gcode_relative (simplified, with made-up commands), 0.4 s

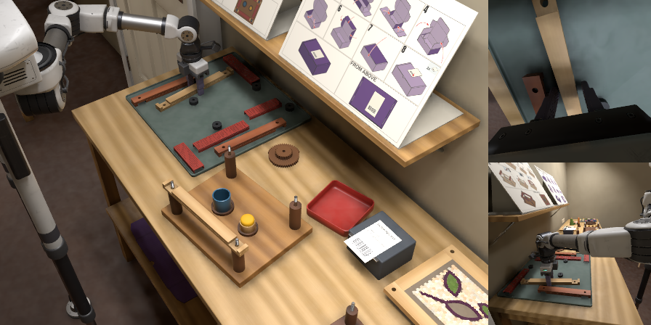R 735 144 819, 1 1 -100, 10 -100 -1, 44. Base. Camera 49 -1279 2018, 37 61 -70, 83 -55 -4

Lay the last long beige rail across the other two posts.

G91 G1 X0.0 Y0.0 Z0.0 A0.0 B0.0 C0.0 S4.3
